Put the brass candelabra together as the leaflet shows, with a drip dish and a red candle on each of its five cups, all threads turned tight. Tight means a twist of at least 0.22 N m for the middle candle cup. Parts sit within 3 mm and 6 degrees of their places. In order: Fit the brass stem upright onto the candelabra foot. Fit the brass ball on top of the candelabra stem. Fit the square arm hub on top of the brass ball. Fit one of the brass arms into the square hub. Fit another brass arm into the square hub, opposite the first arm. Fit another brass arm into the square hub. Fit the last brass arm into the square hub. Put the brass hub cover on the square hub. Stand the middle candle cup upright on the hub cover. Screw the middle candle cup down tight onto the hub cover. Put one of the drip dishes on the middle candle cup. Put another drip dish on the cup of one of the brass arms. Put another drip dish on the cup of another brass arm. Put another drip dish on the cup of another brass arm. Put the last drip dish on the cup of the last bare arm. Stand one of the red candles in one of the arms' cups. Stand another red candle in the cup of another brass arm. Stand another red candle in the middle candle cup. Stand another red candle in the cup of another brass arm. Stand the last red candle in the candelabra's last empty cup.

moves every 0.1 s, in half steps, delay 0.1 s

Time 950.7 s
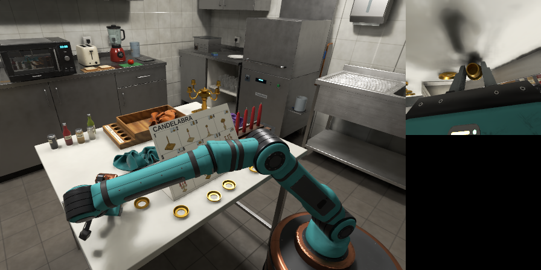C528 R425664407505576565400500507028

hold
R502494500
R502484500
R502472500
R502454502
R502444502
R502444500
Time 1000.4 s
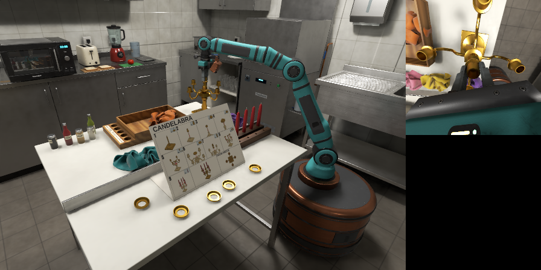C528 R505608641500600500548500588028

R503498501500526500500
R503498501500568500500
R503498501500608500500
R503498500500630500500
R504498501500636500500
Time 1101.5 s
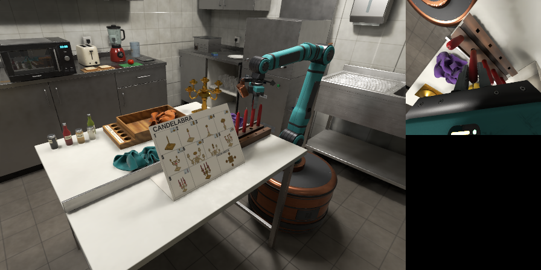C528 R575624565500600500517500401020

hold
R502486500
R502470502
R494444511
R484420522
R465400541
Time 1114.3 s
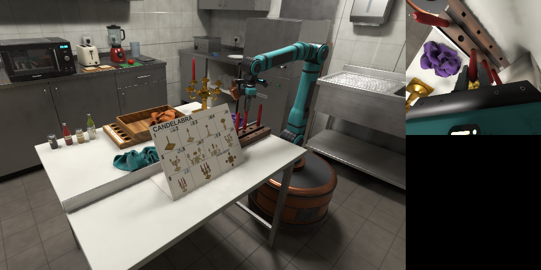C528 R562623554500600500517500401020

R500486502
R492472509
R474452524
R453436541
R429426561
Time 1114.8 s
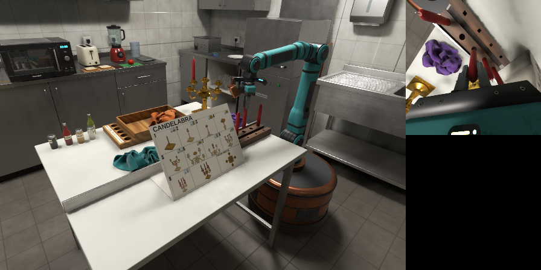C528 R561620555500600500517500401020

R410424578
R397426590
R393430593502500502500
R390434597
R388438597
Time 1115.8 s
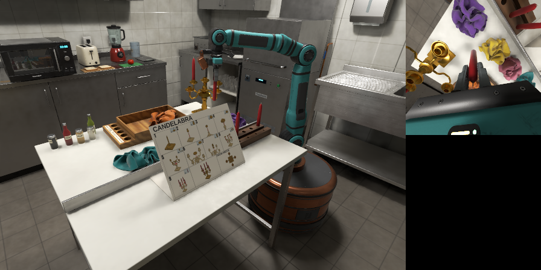C528 R517592591500600499517499401020

R386446598
R386450598
R391452595
R405462583
R422474568502500500500
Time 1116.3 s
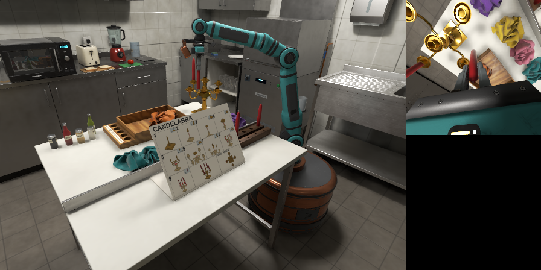C528 R493582611500600500517500401020

R450490544
R471504526
R490506510
hold
hold
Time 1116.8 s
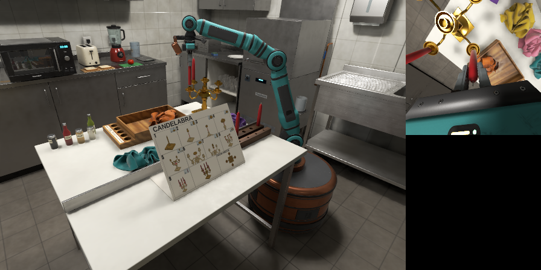C528 R481580621500600500517500401020

hold
R504498501
R504500501
R504502501
R502506500
R502510500
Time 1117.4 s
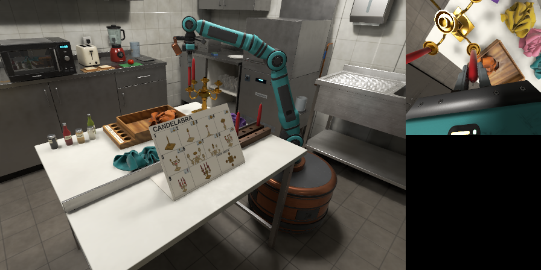C528 R481581621500600500517500401020

R502510500
R504510501
R504510501
R504512501
R504512501
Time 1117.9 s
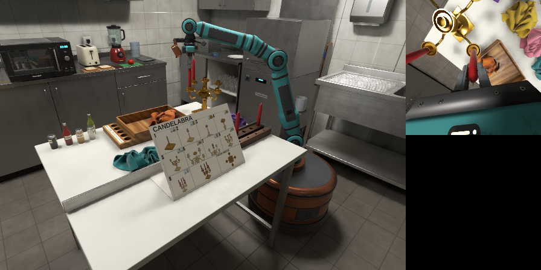C528 R481584621500600500517500401020

R502512500
R502510500
R502510500
R504510501
R504510501
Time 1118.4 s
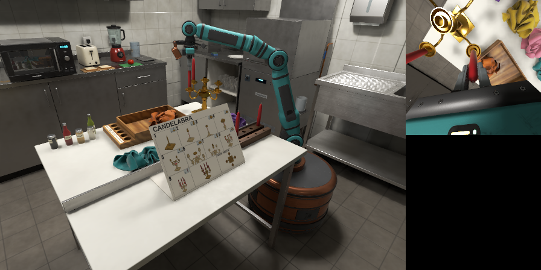C528 R481587621500600500517500401020

R504510501
R502510500
R502506500
hold
hold
R504500501500500500520
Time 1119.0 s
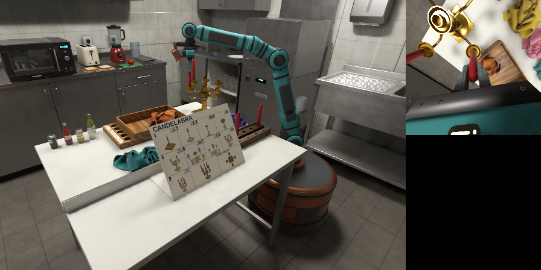C528 R481589621500600500517500401020

hold
hold
R504496501
R504494501
R502484500
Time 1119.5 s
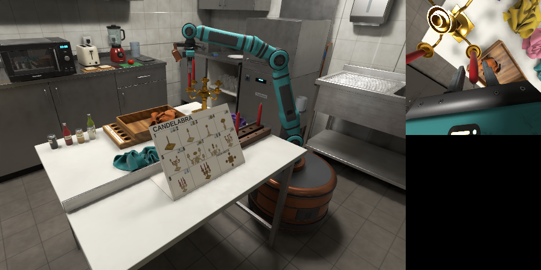C528 R481589621500600500517500401040

R502468500
R502440500
R505416497
R515406486500500502500
R525416470499500504500
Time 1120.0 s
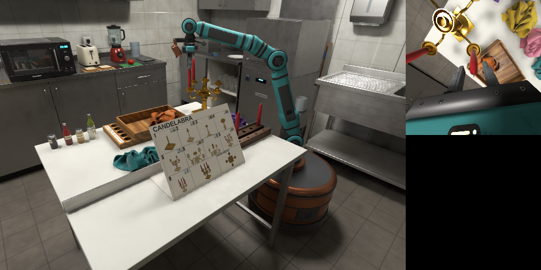C528 R481581621500600500517500401040

R546448445499500506500
R560486421499500508500
R576522401499500508500
R581548392498500510500
R584560386498500512500
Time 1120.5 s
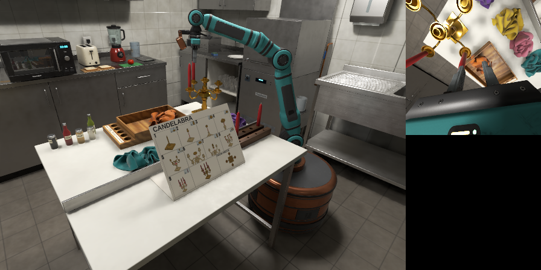C528 R490573609496600500517501401040

R584564386495500515500
R584566386495500515500
R584566386495500515500
R584566384495500515500
R584564384495500517500
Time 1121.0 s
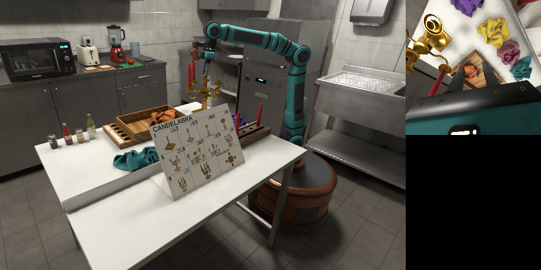C528 R507587585486599498517501401040

R586564385495500517500
R584564384495500515500
R584566384495500515500
R584566382496500513500
R586566385496500513500
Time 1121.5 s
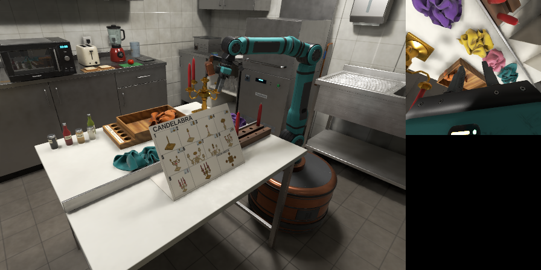C528 R524601560475597496516501401040

R584564386496500512500
R574564397496500510500
R561560413
R538550439497498504500
R520538465
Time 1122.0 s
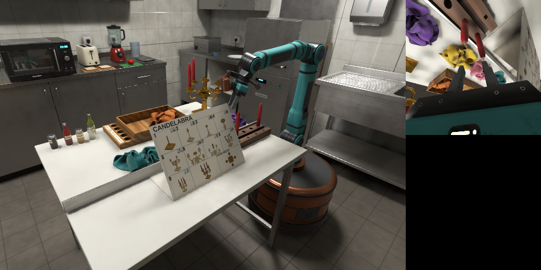C528 R540615538467594495516500401040

R507522483
R503510494500500500500
hold
hold
hold
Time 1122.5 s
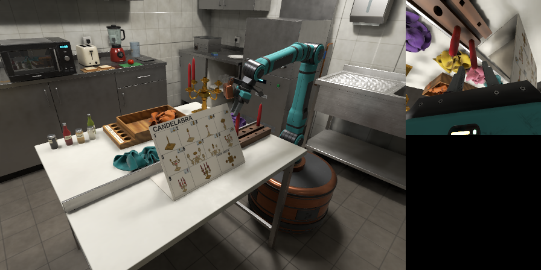C528 R542621533466594494517500401040

R496500499
R490506498
R486524498
R488540498
R490548498
R490546498
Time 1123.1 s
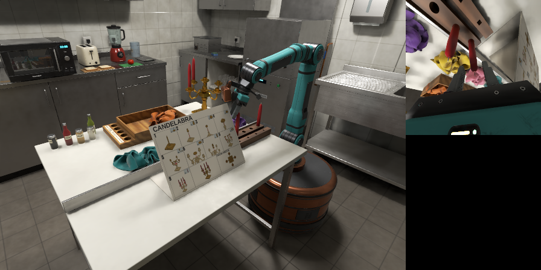C528 R540626533466594494517500401040

R490542498
R490538498
R490532498
R494526499
R496516499
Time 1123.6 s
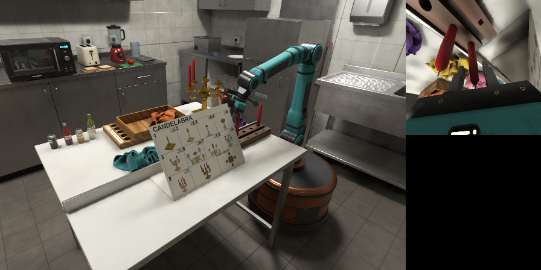C528 R537634532466594494517500401040

R500506500
hold
hold
R502496500500500500460
hold
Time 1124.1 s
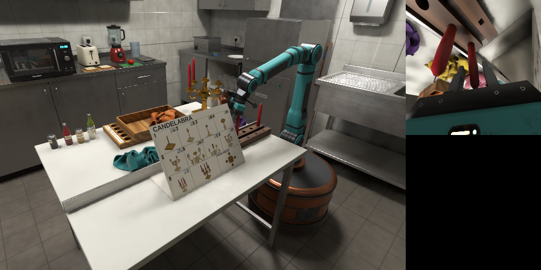C528 R537636532466594494517500401038

hold
hold
R504492501
R504480501
R504464501
R502450500
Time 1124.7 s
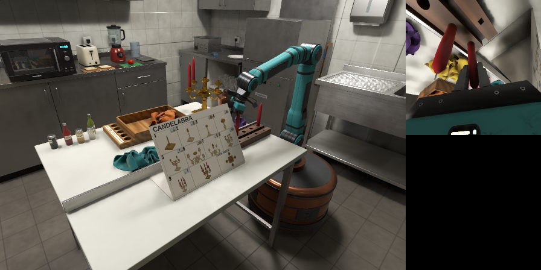C528 R537635532467594494517500401020

R502446500
R502450500
R504462501
hold
hold
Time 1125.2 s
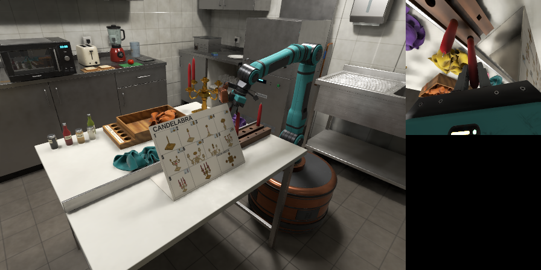C528 R537625532467594494517500401020

hold
hold
R501486504
R498472512
R492450533
R486434558
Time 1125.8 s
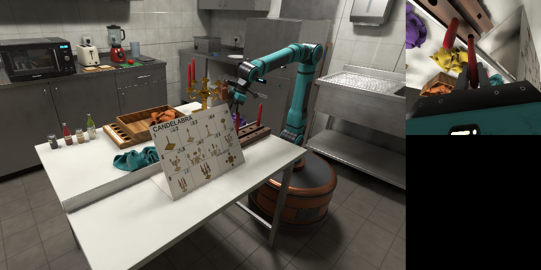C528 R536622533467594494517500401020

R477422587
R469418610
R464420626
R463420634
R463426636
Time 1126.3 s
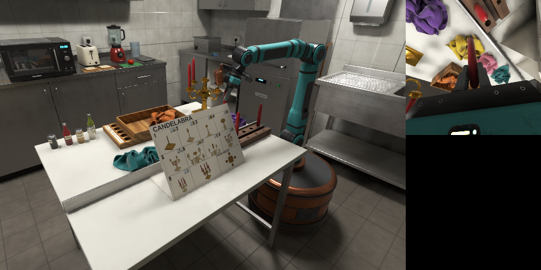C528 R530607554467594494517499401020

R462428638
R462432638
R462432640
R460434639
R459436641
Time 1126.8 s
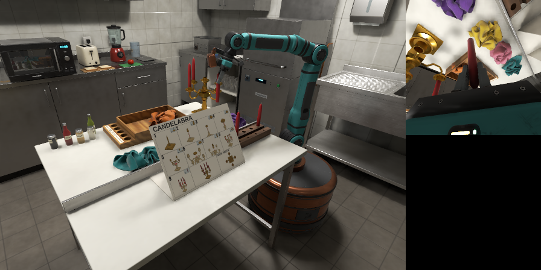C528 R521592582467594494517499401020

R459436641
R461436643
R461438643
R459440643
R459442641
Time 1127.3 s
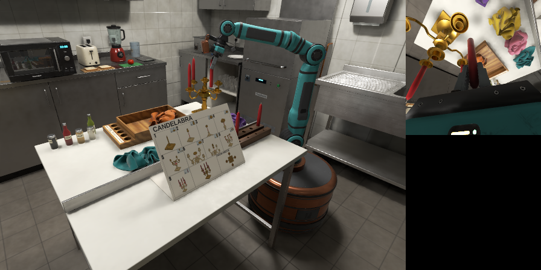C528 R512580612467594494517499401020

R462444636
R467454620
R473468599
R483488566
R492502537
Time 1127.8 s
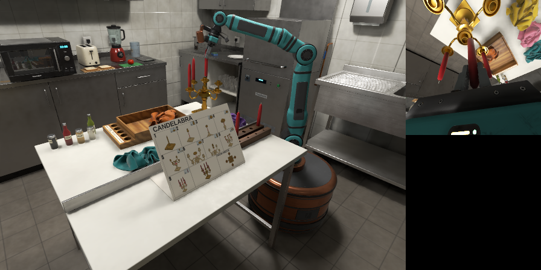C528 R505570638467594494517500401020

R497506516502500502500
hold
hold
hold
R504498501
R504500501
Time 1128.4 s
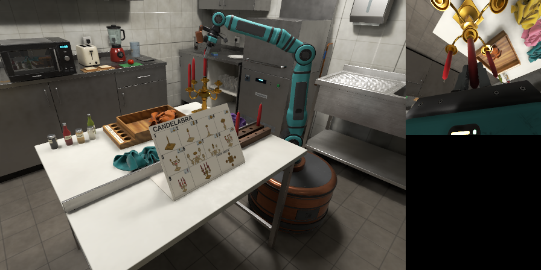C528 R504571641466594495517500401020

R504504501
R504506501
R504510501
R504510501
R504510501
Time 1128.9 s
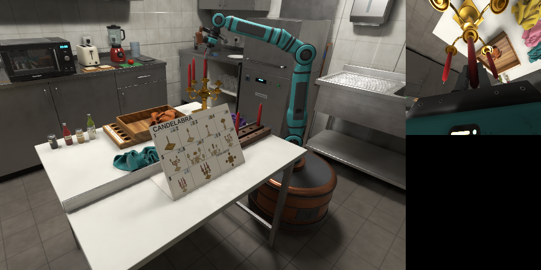C528 R504573641466594495517500401020

R504510501
R504510501
R502510500
R502512500
R502512500
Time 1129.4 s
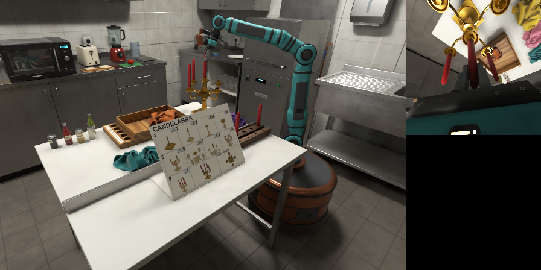C528 R504576641466594494517500401020

R504512501
R504510501
R504510501
R504510501
R504510501
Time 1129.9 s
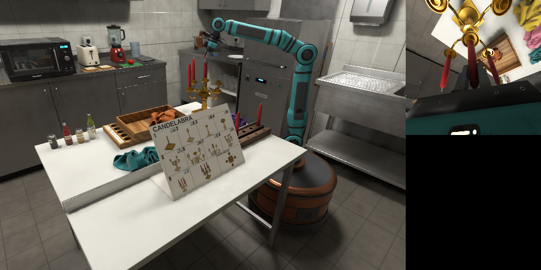C528 R504579641466594494517500401020

hold
R504496501
hold
hold
hold
